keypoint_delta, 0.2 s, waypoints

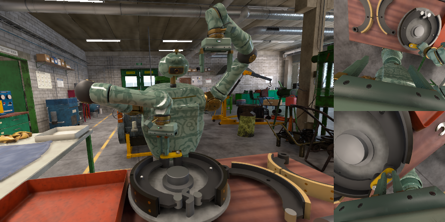R -23 250 601, 0 100 0, -92 0 38, 16. L 211 -79 666, 0 100 0, -99 0 -14, 110. Base. Camera 358, -1 14 99, 100 4 0

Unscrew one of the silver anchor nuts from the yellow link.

R500502500485500522514500479 L499499500500500501500500501 B499500500
